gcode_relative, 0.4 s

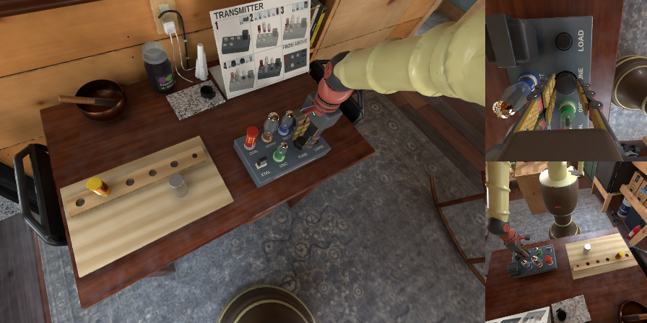R 712 -141 107, -1 0 -100, -96 -29 0, 37. Camera 381 184 707, 42 -17 -89, -19 -98 10

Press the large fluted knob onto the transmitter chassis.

G91 G1 X-0.1 Y0.0 Z-7.3 A0.0 B0.0 C0.0 S0.1
